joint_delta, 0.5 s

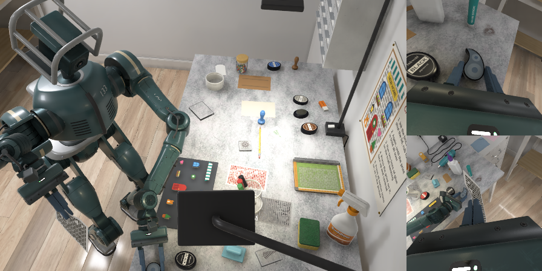R joints 123 74 -84 126 84 -87 -128, 434 -299 304, 70 0 -71, 0 -100 0, 0. L joints 77 -4 -96 65 -144 38 56, 595 -195 19, 63 -53 -57, -64 -77 0, 46. Torso joints 269. Base. Camera 1010 -406 1086, -46 50 -73, 75 66 -2

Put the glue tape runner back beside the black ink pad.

R500500500500500500500501 L500500500500500500500522 B500500500
